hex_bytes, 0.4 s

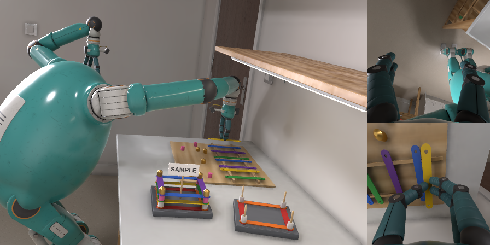R 234 476 1677, 0 100 0, -9 0 100, 1, tips 0 -9 144, 12 9 145, -12 9 146. L -406 301 1879, 0 100 -1, 57 -1 -82, 126, tips 0 75 145, 12 -74 147, -12 -74 147. Base. Camera 537, 3 25 97, 99 -11 0

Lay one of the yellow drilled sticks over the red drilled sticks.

74A39476C80280BB23FFF80082A7E78007D37F28007D97ED800800800800800800000800800800800800800800800800800800800
